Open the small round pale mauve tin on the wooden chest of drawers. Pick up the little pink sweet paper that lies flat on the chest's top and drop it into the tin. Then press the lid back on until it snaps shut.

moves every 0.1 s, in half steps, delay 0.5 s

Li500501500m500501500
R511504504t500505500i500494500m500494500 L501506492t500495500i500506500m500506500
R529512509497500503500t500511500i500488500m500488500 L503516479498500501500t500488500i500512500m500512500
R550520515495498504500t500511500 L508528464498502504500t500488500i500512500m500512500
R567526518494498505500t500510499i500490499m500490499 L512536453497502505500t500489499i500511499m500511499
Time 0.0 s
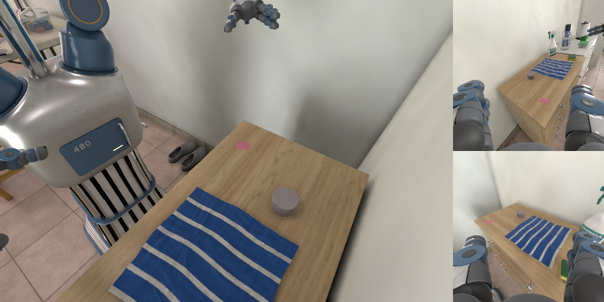C547 R417570297595529510508507401115t500428616i515570617m485570617e339482302 L517555436514523404401511488115t500572616i515429617m485429617e457492465

R579530521494498508500t500510499i500490499m500490499 L512544444497502505500t500490499i500511499m500511499
R588534524494498508500t500505500i500501500m500501500 L511550437495502507500t500494500i500502500m500502500
R592536526494498508500t500508501i500494501m500494501 L511554431495502507500t500492501i500506501m500506501
R592538526494498508500t500502500i500497500m500497500 L513554430495500507500t500498500i500503500m500503500
R592536526491498508500t500504500 L513554430495500507500t500498500i500502500m500502500
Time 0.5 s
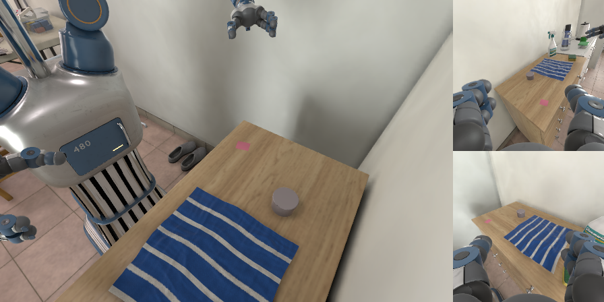C547 R425574299594531510509505401099t500438617i515560618m485560618e343484299 L518560430513522403401509489098t500561616i515441618m485441618e458493464

R592536526491498508500i500497499m500497499 L514554431497502508500t500488499i500510500m500510500
R592536526494500508500t500505500i500496500m500496500 L514554431497502508500t500498500i500502500m500502500
R592536526494500508500t500515499i500489500m500489500 L513554430495502507500t500493500i500506500m500506500
R591536524492498507500t500503500i500497500m500497500e578534522 L513556430497502505500t500503500i500499500m500499500
R591536524491498508500t500497500i500501500m500501500e573538526 L513554430497502505500
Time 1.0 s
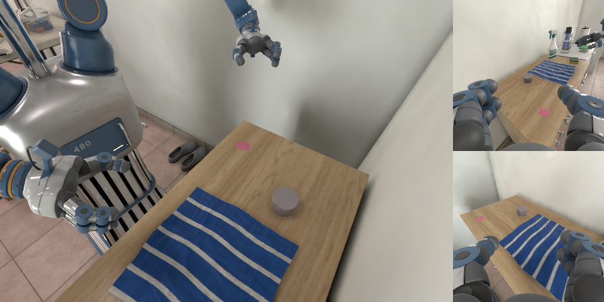C547 R450584306592539510511500401083t500447616i515553618m485553618e362493295 L522574412510518402401502490081t500552616i515449618m485449618e467503461

R592536526491498508500t500493500 L513554430495502507500
R593534524492498507500 L511554431495500507500
R593534524494498508500 L513554430495500507500
R591536524494500508500 L513554430497502508500
R589536523492500507500 L511554431497502508500
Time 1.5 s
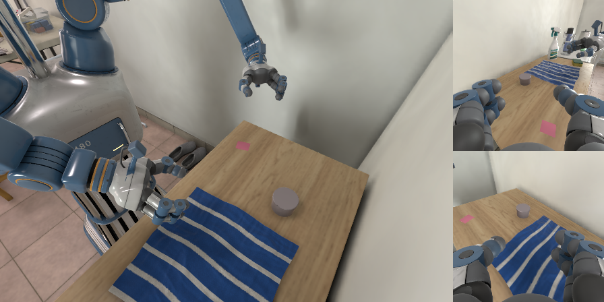C547 R475594313588546509513494401068t500455616i515546618m485546618e385502299 L526590393507515401400496493071t500547616i515453618m485453618e477517454

R589536523492498507500 L513552433495502507500
R582534521492498507500 L511548440497500505500
R573530516494500505500 L509540450497500505500
R556524509497500503500e533554535 L507530459
R541522504498500501500 L505524469498500501500
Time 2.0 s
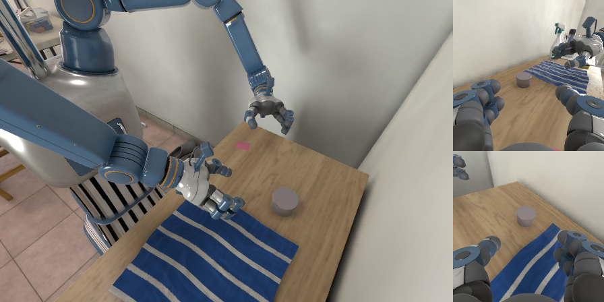C547 R503605321584553507516487402078t500449616i515549618m485549618e408516314 L530606371504510401401487495075t500550616i515452618m485452618e484539441

R524514500 L503514479498500501500
hold
R500498497
L498498501
hold
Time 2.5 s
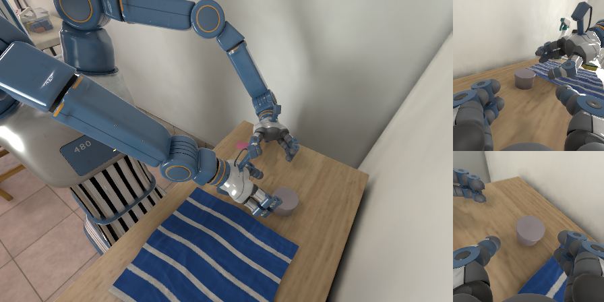C547 R521613325582557506518484403078t500449616i515549618m485549618e418529323 L533616359502508400401483496075t500550616i515452618m485452618e484553432

R511504501
R527512500 L500498500
R537518502
R540520503 L502498499
R535522501t500506500i500494500m500494500 L502496499
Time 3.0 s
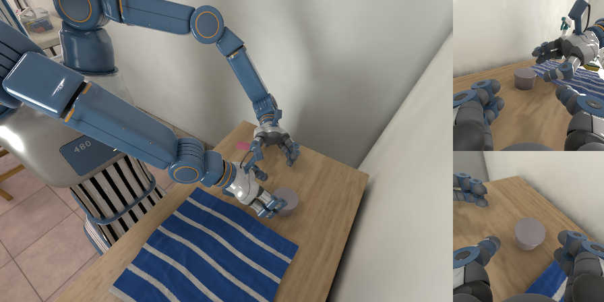C547 R523614325582557506518484403078t500449616i515549618m485549618e419533324 L533617357502507400402483497075t500550616i515452618m485452618e484556430

R531520502t500511500i500488500m500488500
R520514498t500511500
R507508496t500512500i500488500m500488500 L501498502
Rt500502499i500498499m500498499
Rt500511497i500493498m500491498
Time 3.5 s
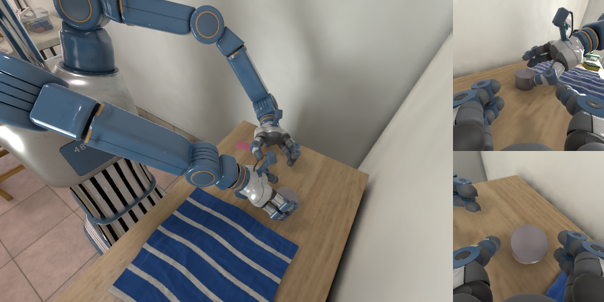C547 R531618326582558506518484403078t500449616i515549618m485549618e420546325 L533617357502507400402483496075t500550616i515452618m485452618e484556430

Rt500519493i500488496m500483495
Rt500523491i500485495m500479494
Rt500523491i500485495m501476493
Ri500489497m502472492
R498490501t500520493m504470492
